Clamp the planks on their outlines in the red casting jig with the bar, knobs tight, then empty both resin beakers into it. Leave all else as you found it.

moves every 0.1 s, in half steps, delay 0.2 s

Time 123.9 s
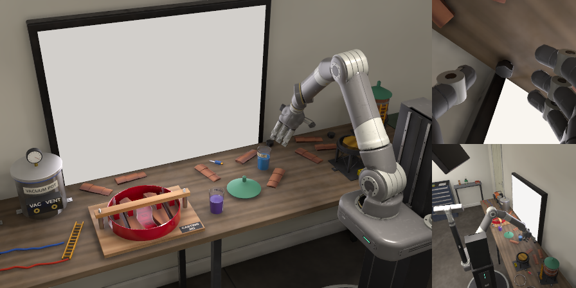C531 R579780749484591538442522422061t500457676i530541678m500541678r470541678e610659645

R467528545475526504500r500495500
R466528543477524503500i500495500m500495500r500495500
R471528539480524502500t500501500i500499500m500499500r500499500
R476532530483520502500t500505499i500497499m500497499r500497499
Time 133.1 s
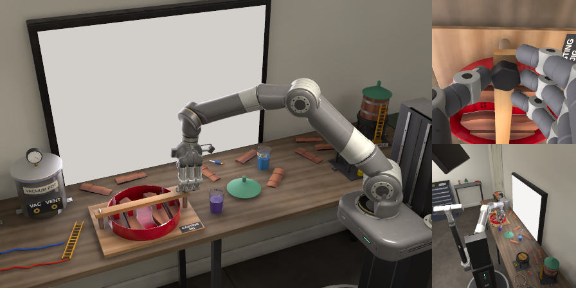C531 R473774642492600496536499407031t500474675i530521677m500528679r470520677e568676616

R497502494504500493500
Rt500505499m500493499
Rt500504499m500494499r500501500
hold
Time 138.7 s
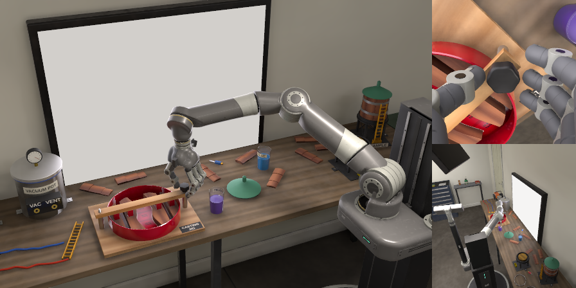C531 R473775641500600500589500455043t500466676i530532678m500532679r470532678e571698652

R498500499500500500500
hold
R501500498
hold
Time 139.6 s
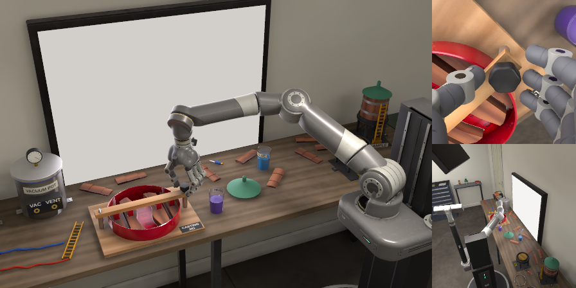C531 R473775641500600500589500455043t500466676i530532678m500532679r470532678e571698652

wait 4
R500500500500540500500t500505500i500496500m500494499r500495500
R501500498500580500500e500498500
R501498498500566500500t500505500i500496500m500494500r500495500
Rt500505500i500496500m500495500r500495500
R500500500500504500500t500501500i500499500m500501500r500499500
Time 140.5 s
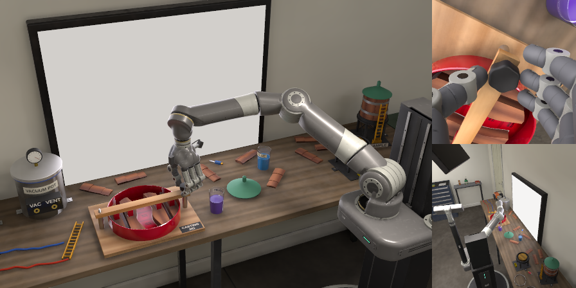C531 R473775641500600500565500424035t500470676i530528678m500528678r470528678e571697652

Rt500505499i500499500m500498499r500498500
Rt500509497i500498499m500496498r500497499
Rt500512496i500496499m500493498r500496498
hold
Rt500511497i500496499m500492498r500496499
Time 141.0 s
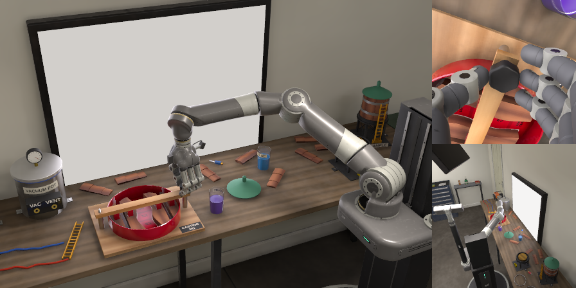C531 R473775641500600500564500423033t500472676i530526677m500528678r470525678e571697652

R503498499500502500500
R503498499500530500500r500498500
R501500498500570500500e500500500
R501500498500594500500m500491498
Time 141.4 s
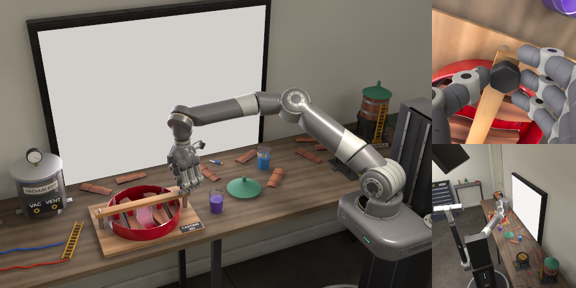C531 R473775641500600500561500421032t500473675i530522676m500528678r470521676e571697652

R501500498500600500500
R502500497500600500500e501498498
R502498497500598500500
R499498497500598500500e501498498
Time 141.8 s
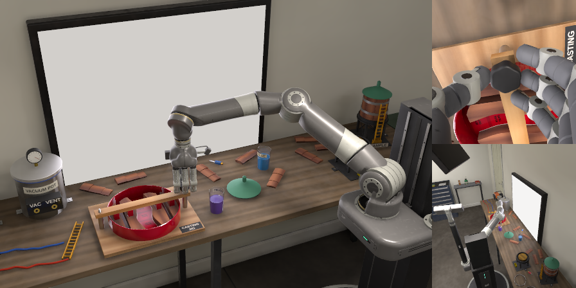C531 R473775642500600500496500400032t500473675i530522676m500528678r470520676e571696651

R499500497500598500500
R499500497500598500500
R499500497500598500500
R499500497500598500500e498480483
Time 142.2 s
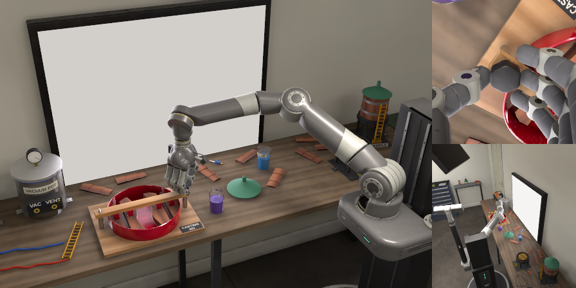C531 R473775642500600500429500430032t500473676i530522676m500528678r470520676e571695651

R498500496500600500500e497462461
R498500496500602500500e494458450
R497498498500600500500
R496498500500598500500
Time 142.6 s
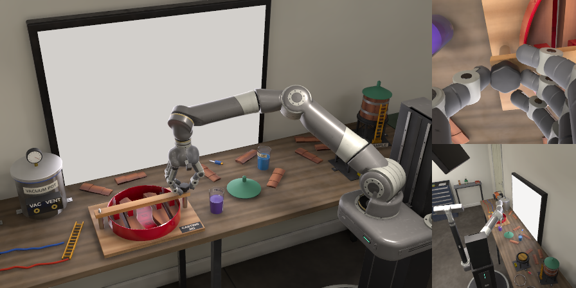C531 R473775641500600500400500498032t500473676i530522676m500528678r470520676e570689644

R497500501502598501500
R497500501502598501500
R497500501499598502500
R497500501499598502500e500494493
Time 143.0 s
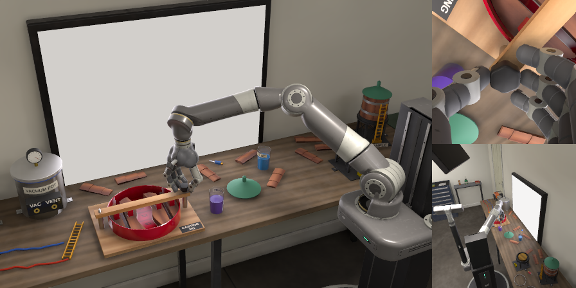C531 R473775641500600500433500574032t500473676i530522676m500528678r470520676e570686640

R497498501500598500500
R497500501500598500500
R499500502502600501500e498492487
R499500502500600500500
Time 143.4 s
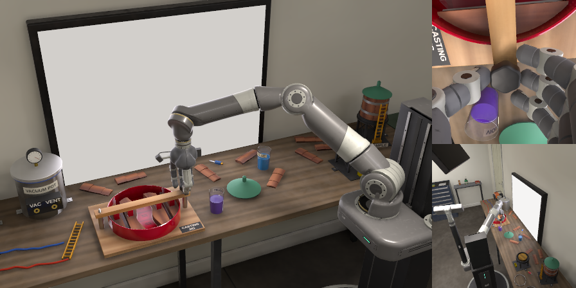C531 R473775641500600500501500600032t500473676i530522676m500528678r470520676e569684637

R498500503500598500500i500499500m500489497r500499500
R500500504500598500500
R501500503500600500500e498494487
R501500503500602500500
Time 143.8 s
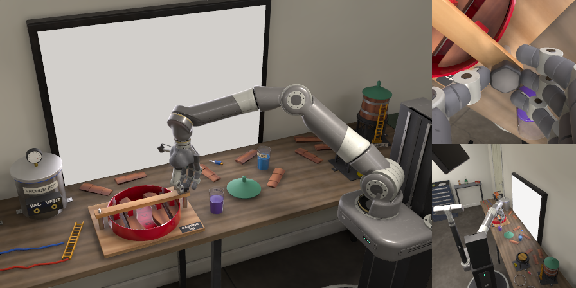C531 R473775641500600500570500572032t500473676i530521676m500528678r470520676e569683633

R501500503500602500500
R502500501500602500500t500509497m500491498e497494485
R502500501500576500500t500504499m500495499
R502500501500534500500t500499500m500501500
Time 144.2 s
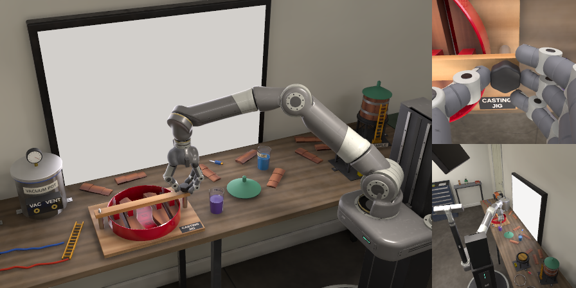C531 R473775641500600500600500502032t500473676i530521676m500528678r470519676e568682630

Rt500498500i500502500m500502500r500502500
Rt500497500i500504500m500503500r500504500
R502500501t500497500i500505500m500504500r500505500
R500498500500500500500t500495500i500507501m500504500r500508501
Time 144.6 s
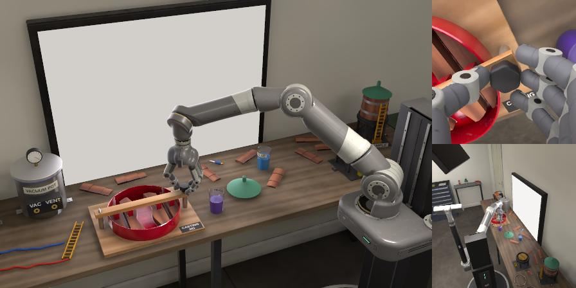C531 R473775641500600500599500487035t500471676i530522676m500530678r470520676e568681629

R501498498i500507501m500501500r500508501
Rr500507502
Ri500504501
R500500500500474500500r500503501
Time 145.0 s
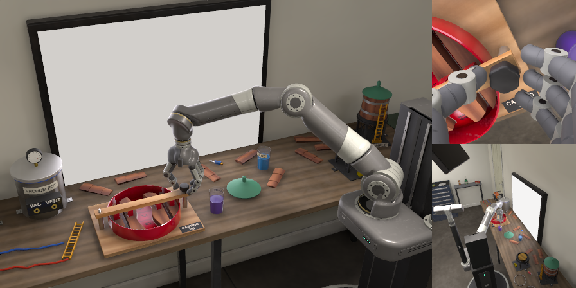C531 R473775641500600500599500487043t500466676i530529677m500533678r470529677e568681629

R500500500500432500500
R500500500500406500500e502508520
R500500500500400500500
R499500502500400500500
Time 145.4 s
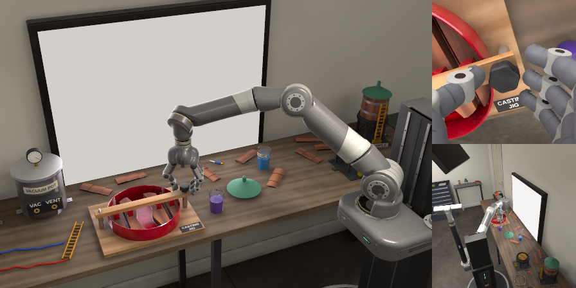C531 R473775641500600500598500521043t500466676i530531678m500533678r470532678e568682631

R500500500500400500500
R500500500500400500500e504508521
R500500500500400500500
R500500500500400500500
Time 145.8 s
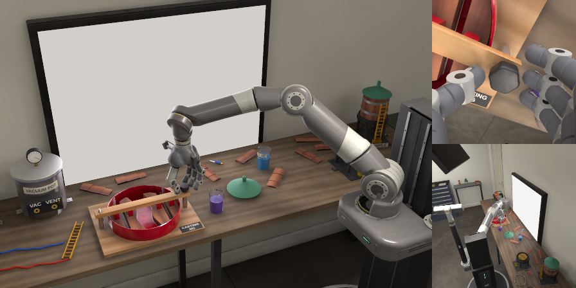C531 R473775641500600500548500588043t500466676i530531678m500532678r470532678e569683635

R501500498500400500500
R500500500500400500500e503510518
R502500501500400500500
R500500500500400500500
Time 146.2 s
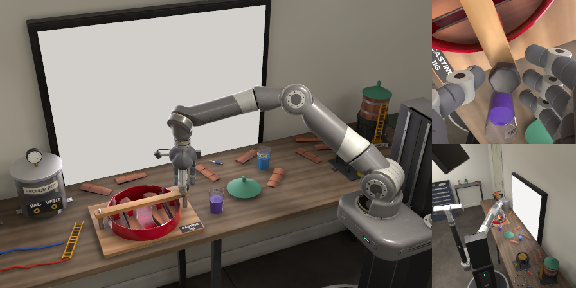C531 R473775641500600500483500598043t500466676i530531678m500532678r470532678e569685638

R501498498500400500500
R500500500500400500500e503512515
R500502500500400500500
R500500500500400500500
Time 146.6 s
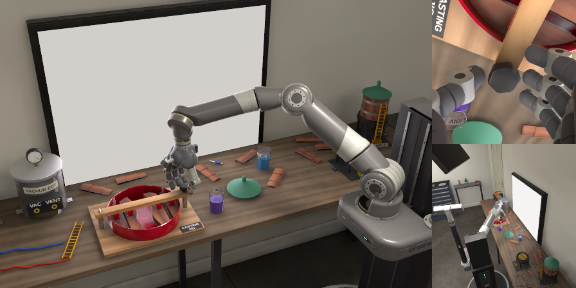C531 R473775641500600500419500559043t500466676i530531678m500532678r470532678e570687641

R500498500500400500500
R500500500500402500500e499510513
R500500500500404500500
R500500500501404498500t500505500i500496500m500495500r500495500
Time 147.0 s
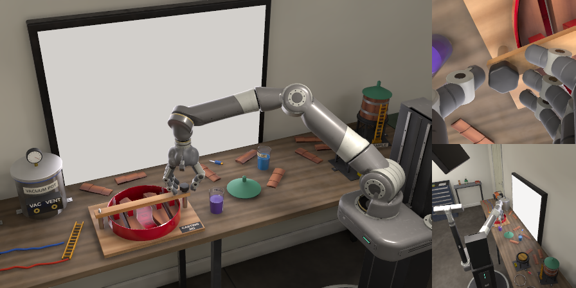C531 R473775641500600500401500486043t500466676i530531678m500532678r470532678e570688643

R501500498501404498500
R501500498500424500500t500505500i500496500m500495500r500495500e501508510
R501500503500462500500t500505500i500496500m500495500r500495500
Rt500502499i500501500m500499499r500499499
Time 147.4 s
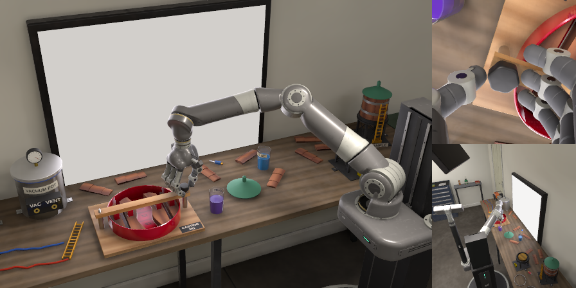C531 R473775641500600500438500421036t500469676i530528678m500528678r470528678e570690645

R498500499500500500500t500505498i500499499m500497498r500498499
R500500500500520500500t500509497i500497499m500495498r500497499
R500500500500558500500t500511497i500495499m500494499r500496499
R499498497500586500500m500493499
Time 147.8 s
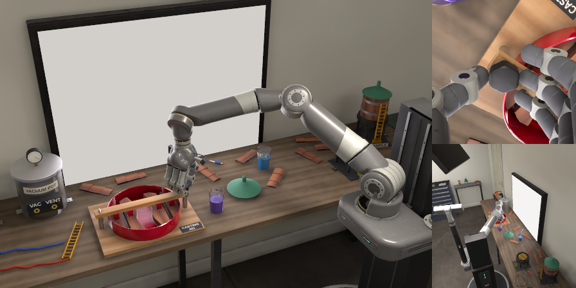C531 R473775641500600500441500420034t500471676i530527677m500528678r470525677e570690645

R499498497500594500500t500510497i500497499m500492498r500497499e500494493
R499498497500596500500m500491498r500497499
R498500499500598500500i500498500r500498500
R498498499500600500500e501494491
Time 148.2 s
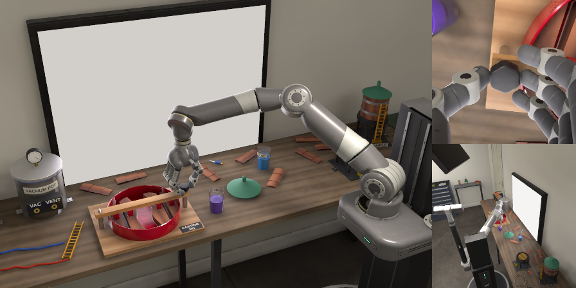C531 R473775641500600500402500479032t500473675i530522676m500528678r470521676e570688643

R498498499500600500500
R498500499500602500500
R498498499502602501500t500511497i500499500m500491498r500499500e499492490
R497498501502600501500
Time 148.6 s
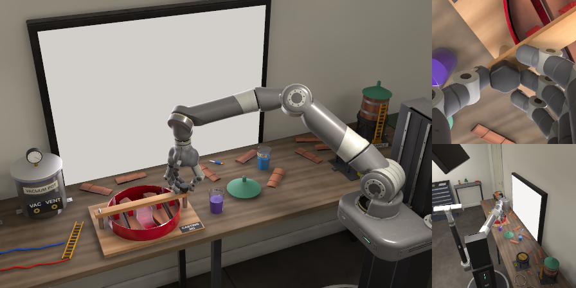C531 R473775641501600500415501553032t500473675i530521677m500528678r470520677e570687641

R497500501500600500500
R497500501500602500500
R497498501500602500500t500510497e499494490
R498498503502600501500t500509498i500501500
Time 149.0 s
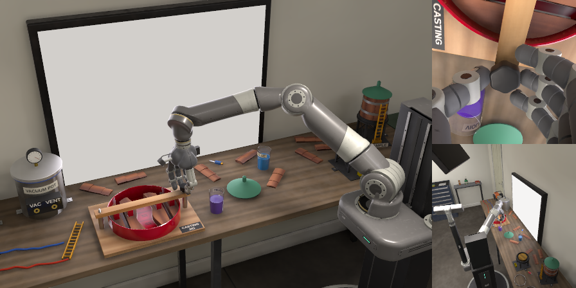C531 R473775641501600500475500597031t500473675i530520677m500528678r470519677e569685638

R498500503502600501500t500508498r500501500
R499500502499602502500t500507498m500491498
R501500503499602502500e500492488
R501500503500600500500t500506498i500501500m500492498
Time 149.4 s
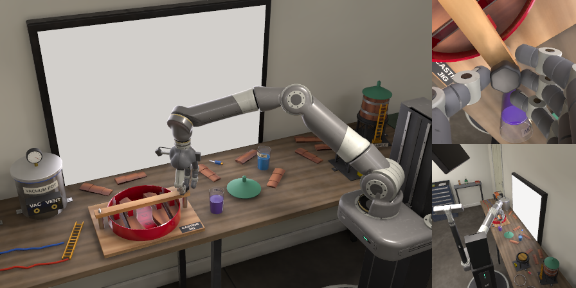C531 R473775641500600500550500587031t500473676i530521677m500528678r470520677e569683635

R501500503500600500500r500501500
R501500503500600500500t500507498e496494486
R501500503500600500500t500508498m500492498
R502500501500588500500t500505499m500495499
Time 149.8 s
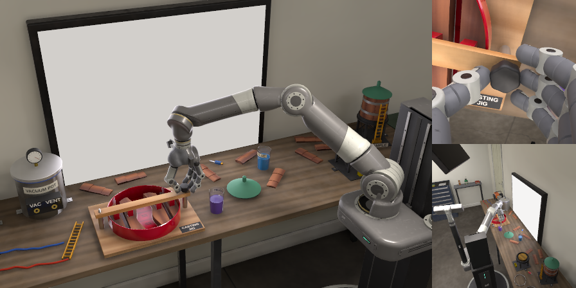C531 R473775641500600500593500537032t500473676i530522677m500528678r470520677e568682631

R502500501500550500500t500501500m500499500
Rt500499500i500501500m500501500r500501500
Rt500498500i500503500m500503500r500502500
R500500500501500498500t500496500i500504500m500504500r500504500
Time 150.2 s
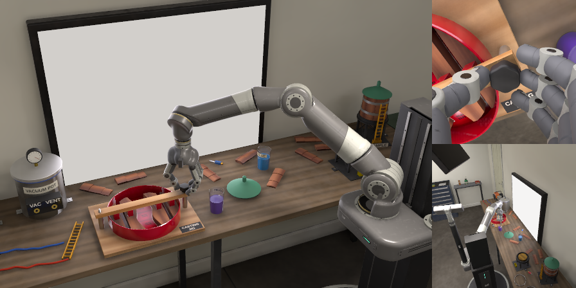C531 R473775641500600500599500487033t500472676i530522677m500528679r470521677e568681629

Rt500495499i500506500m500505499r500507500
R501500498t500495500i500506501m500502500r500508501
Rt500497500i500506501r500507501
R500498500
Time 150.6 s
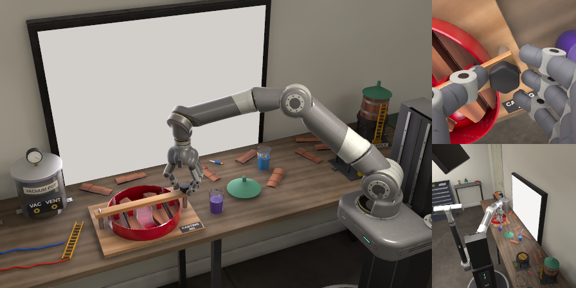C531 R473775641500600500599500487041t500468676i530527677m500532678r470526677e567681629

Rr500503501
R500500500500498500500
R500500500499468502500e504502514
R500500500499428502500
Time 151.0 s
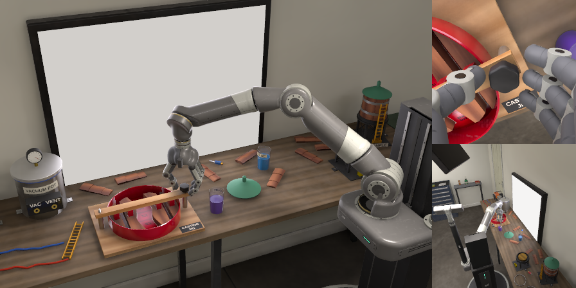C531 R473775641500600500600500491043t500466676i530531678m500532678r470532678e568681629

R502500501500404500500
R500500500500398500500e503508518
R498500499500398500500
R502500501500398500500
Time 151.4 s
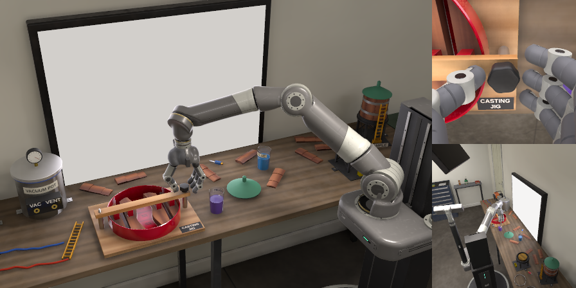C531 R473775641500600500586500550043t500466676i530531678m500532678r470532678e569682633

R501500498500398500500e503508518
R501500498500398500500
R499500502500400500500
R500500500500402500500e502510517
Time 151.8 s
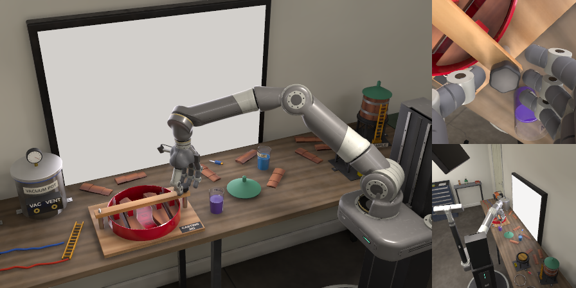C531 R473775641500600500517500599043t500466676i530531678m500532678r470532678e569684636

R500500500500404500500
R500500500500404500500
R500498500500402500500
R501500498500402500500e503510515
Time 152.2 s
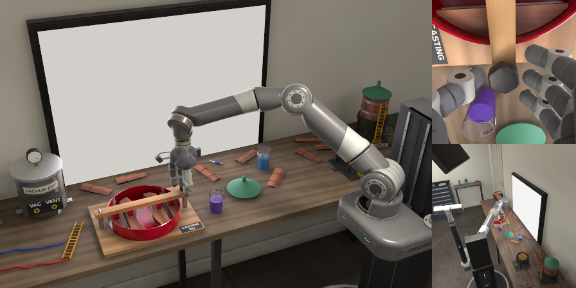C531 R473775641500600500445500584043t500466676i530531678m500532678r470532678e570686639

R500500500500404500500
R500500500500404500500
R500498500500402500500
R502500501500404500500e501510514
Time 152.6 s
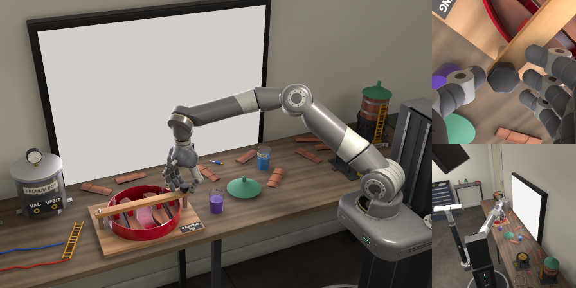C531 R473775641500600500406500533043t500466676i530531678m500532678r470532678e570687642

R500500500500404500500
R500502500500402500500
R501500498500402500500t500505500i500496501m500494500r500495500
R500500500500404500500e498510511
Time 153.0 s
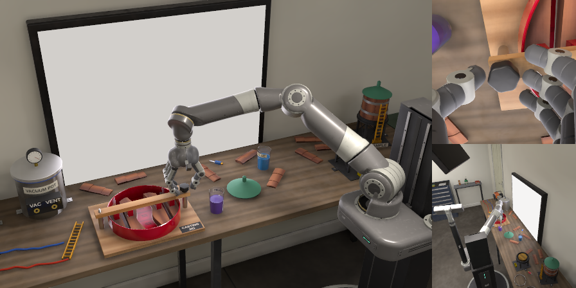C531 R473775641500600500412500452043t500466676i530531678m500532678r470532678e570689644

R500500500500410500500t500505500i500496500m500494500r500495500
R500500500502444501500t500505500i500495500m500495500r500495500
Rt500503499i500498499m500498499r500498499
R500500500501498498500t500508497i500497499m500495498r500497499
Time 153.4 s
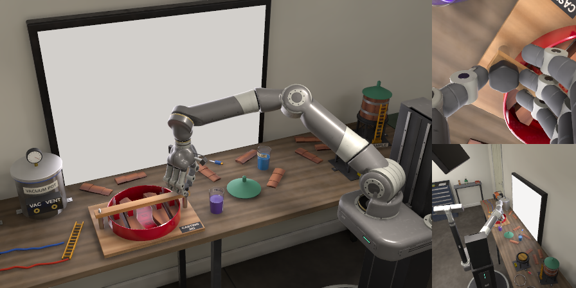C531 R473775641500600500447500415034t500470676i530527678m500527679r470526678e571690646

R500500500501506498500t500512496i500496498m500493497r500496498
R500500500500542500500m500493498
R501498498499578502500i500496499m500492498r500496499e500498500
R499498497500594500500m500491498
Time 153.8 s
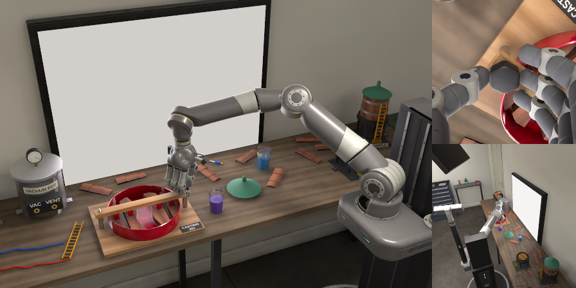C531 R473775642500600500437500422032t500473675i530523677m500528678r470522677e570690645

R498498499500598500500
R498498499500598500500t500510497i500499500m500490498
R498498499500596500500e500494493
R498498499500598500500
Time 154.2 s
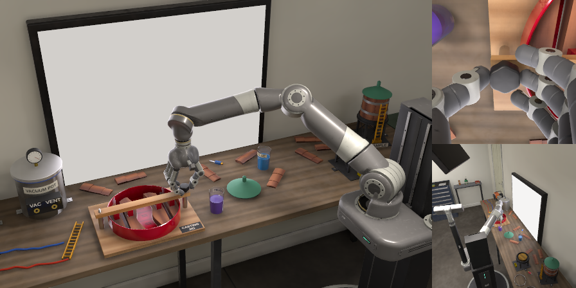C531 R473775641500600500401500484032t500473675i530521676m500528678r470520676e570688643

R498498499500598500500
R498498499500598500500
R497498501500598500500i500499500e500496493
R497498501500598500500
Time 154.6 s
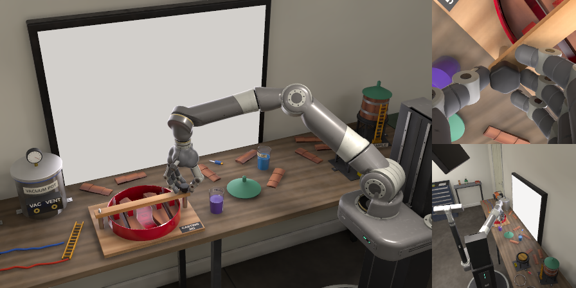C531 R473775641500600500422500563032t500473675i530520676m500528678r470520676e570687641

R499500502500598500500
R499498502502596501500
R499498502502596501500r500499500e500494488
R499498502500598500500
